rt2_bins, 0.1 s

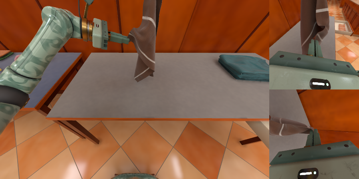R 637 -75 1266, 85 -9 -52, 51 -7 86, 2. L 609 36 1084, 25 -92 -31, -96 -19 -21, 2. Base. Head 0 48. Camera 215 0 1220, 67 0 -74, 0 -100 0

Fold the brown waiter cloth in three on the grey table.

0 130 126 127 128 128 129 250 130 132 134 138 123 132 246 128 128 128 128 128
